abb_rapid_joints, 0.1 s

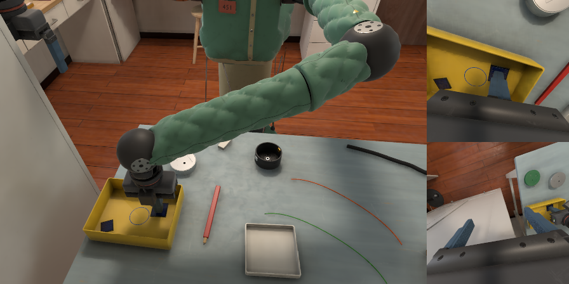R joints 120 64 -105 108 -74 98 -137, 700 -406 301, 0 0 -100, 0 100 0, 110. L joints 94 12 -105 78 -83 77 -109, 862 -109 20, 0 0 -100, -12 99 0, 0. Torso joints 560. Camera 1202 123 632, -68 -16 -71, -19 98 -4
T_ROB_R: MoveAbsJ [120.3,64.3,-104.5,108.2,-74.1,98.0,-136.6], vmax, fine, tool0;
T_ROB_R: g_MoveTo 110.0;
T_ROB_L: MoveAbsJ [94.4,12.0,-104.8,77.6,-83.2,76.9,-108.7], vmax, fine, tool0;
T_ROB_L: g_MoveTo 0.0;
Set_torso [560.1];

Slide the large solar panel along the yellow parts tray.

T_ROB_L: MoveAbsJ [94.2,11.9,-104.8,77.4,-83.3,76.8,-108.8], vmax, fine, tool0;
